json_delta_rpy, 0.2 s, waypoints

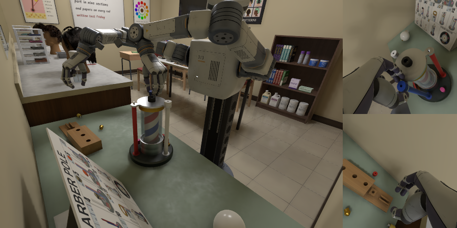R 621 -381 223, 0 0 -100, 100 0 0, 34, tips 15 22 124, 24 71 125, 6 71 125, -10 40 66, -21 39 60. L 480 -36 247, 0 0 -100, -17 -99 0, 29, tips 15 -25 124, 24 -69 126, 6 -69 125, -10 -40 66, -22 -39 60. Base. Camera 932 446 470, -69 -58 -44, -66 75 5

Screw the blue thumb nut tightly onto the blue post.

{"right": {"position": {"x": -0.2, "y": -0.1, "z": 0.0}, "thumb": {"thumb_x": -0.6, "thumb_y": 0.1, "thumb_z": 0.0}, "index": {"index_x": 0.0, "index_y": -0.1, "index_z": 0.0}, "ring": {"ring_x": 0.0, "ring_y": 0.0, "ring_z": 0.1}, "little": {"little_x": 0.1, "little_y": 0.0, "little_z": 0.0}}, "left": {"position": {"x": 0.0, "y": 0.0, "z": 1.0}, "rotation": {"roll": 0.0, "pitch": 0.0, "yaw": -1.5}, "grip": 0.19, "thumb": {"thumb_x": 0.0, "thumb_y": -5.0, "thumb_z": 0.0}, "index": {"index_x": 0.0, "index_y": 7.0, "index_z": 0.0}, "middle": {"middle_x": 0.0, "middle_y": 5.0, "middle_z": 0.0}, "ring": {"ring_x": 0.0, "ring_y": -0.1, "ring_z": 0.1}, "little": {"little_x": 0.2, "little_y": 0.1, "little_z": 0.0}}}
